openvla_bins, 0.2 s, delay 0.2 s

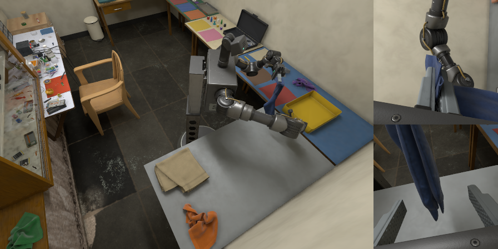R 679 -64 1413, -43 -34 83, 87 -40 28, 88. L 624 -288 1212, -18 81 -56, 0 56 83, 4. Base. Camera 2038, 1 -56 -83

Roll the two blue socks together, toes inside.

126 127 132 128 128 128 204 128 128 128 128 128 128 9 128 128 128
